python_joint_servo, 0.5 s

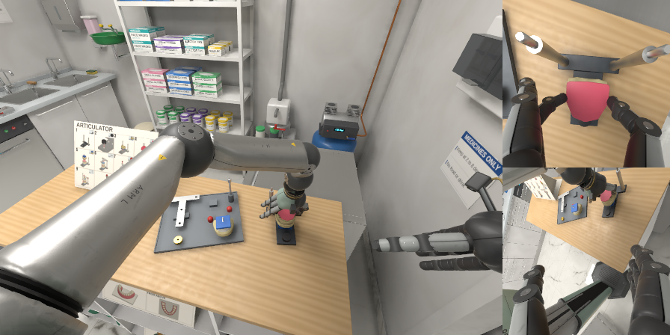R joints 54 75 -18 140 -77 28 -129, 393 -186 364, 20 64 -74, 42 -74 -52, 126, tips 0 -75 145, 23 74 147, 0 74 147, -23 74 147. L joints 93 1 -115 64 -66 -2 -103, 663 19 87, 27 8 -96, 21 -98 -2, 60, tips 0 41 145, 23 -84 143, 0 -37 147, -23 -88 141. Torso joints 858. Base. Camera 139 18 696, 76 19 -62, 24 -97 0
right.servo_j([0.940, 1.311, -0.312, 2.435, -1.338, 0.494, -2.248])
right.gripper.move(0.126)
right.move_thumb(0.000, -0.075, 0.145)
right.move_index(0.023, 0.074, 0.147)
right.move_middle(0.000, 0.074, 0.147)
right.move_ring(-0.023, 0.074, 0.147)
left.servo_j([1.630, 0.014, -2.006, 1.118, -1.154, -0.043, -1.797])
left.gripper.move(0.060)
left.move_thumb(0.000, 0.041, 0.145)
left.move_index(0.023, -0.084, 0.143)
left.move_middle(0.000, -0.037, 0.147)
left.move_ring(-0.023, -0.088, 0.141)
torso.move(0.858)
base.move(0.000, 0.000, 0.000)

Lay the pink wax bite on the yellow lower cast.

left.servo_j([1.631, 0.019, -2.007, 1.122, -1.153, -0.044, -1.798])
left.gripper.move(0.045)
left.move_thumb(0.000, 0.031, 0.144)
left.move_index(0.023, -0.089, 0.140)
left.move_middle(0.000, -0.022, 0.145)
left.move_ring(-0.023, -0.089, 0.140)
